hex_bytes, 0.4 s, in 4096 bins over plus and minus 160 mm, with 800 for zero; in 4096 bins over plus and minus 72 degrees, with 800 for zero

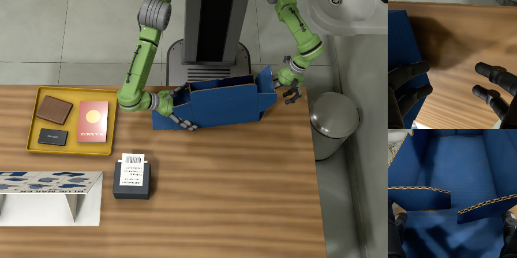R 56 1553 762, 87 47 13, 14 0 -99, 126, tips 18 -85 141, 18 92 136, -18 83 143, -18 -79 144. L 370 1514 786, -29 92 -28, 95 30 0, 59, tips 19 37 138, 18 -38 138, -18 -37 138, -18 38 138. Base. Camera 2399, 4 92 40, 100 -4 0

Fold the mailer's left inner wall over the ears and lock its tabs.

8008008008008008000008008008008007F18018008257F38007D17FE78D5866C06CD77981A883800800800800800800800800800800800800800800800
